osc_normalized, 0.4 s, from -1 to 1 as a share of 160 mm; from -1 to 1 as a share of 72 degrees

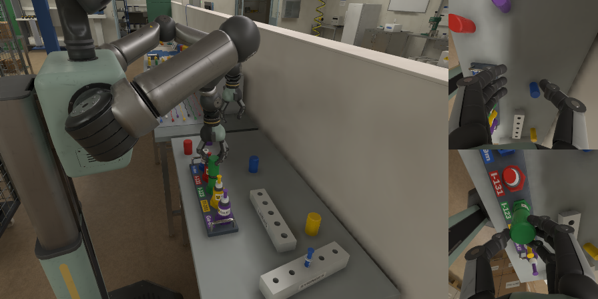R 427 47 174, 4 -3 -100, 95 -31 4, 36, tips 0 -28 144, 23 15 146, 0 26 146, -23 8 147. L 621 298 219, 0 0 -100, 99 -13 0, 56, tips 0 38 145, 23 -36 147, 0 -36 147, -23 -36 147. Base. Camera 84 -775 721, 37 79 -49, 91 -41 2

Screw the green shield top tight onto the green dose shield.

[0.001, 0.002, -0.035, 0.000, 0.000, 0.000, 0.66, 0.000, 0.000, 0.000, 0.000, 0.000, 0.000, 0.000, 0.000, 0.000, 0.000, 0.000, 0.000, 0.000, 0.000, 0.000, 0.000, 0.000, 0.000, 0.12, 0.000, 0.000, 0.000, 0.000, 0.000, 0.000, 0.000, 0.000, 0.000, 0.000, 0.000, 0.000, 0.000, 0.000, 0.000]
